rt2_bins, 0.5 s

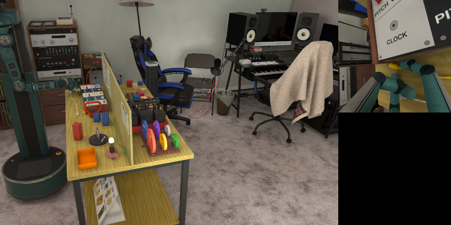R -107 436 847, -46 51 -73, 49 -54 -68, 32, tips 0 29 106, 19 11 153, -19 11 152. Base. Camera 2300 407 1792, -84 31 -45, 33 94 3

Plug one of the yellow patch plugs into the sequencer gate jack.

0 120 116 125 128 128 128 201 128 128 128 128 128 128 128 128 128 128 128 128
